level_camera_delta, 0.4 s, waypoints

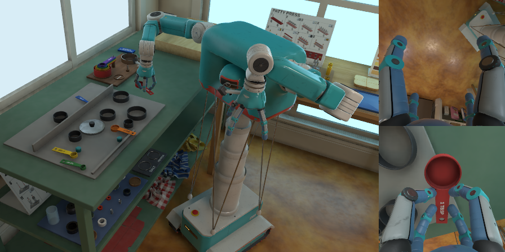R -155 906 1571, -4 100 4, 100 4 -3, 29, tips 0 -20 123, 23 0 123, 0 22 123, -21 0 122. L 218 620 893, 0 100 -1, -63 0 77, 126, tips 0 73 123, 73 0 123, 0 -73 123, -73 0 123. Base. Camera 987, 4 58 81, 100 -7 0

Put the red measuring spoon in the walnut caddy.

R488498522499558499484t500509496i487500495m500488496r511500495 L500500500 B500500500
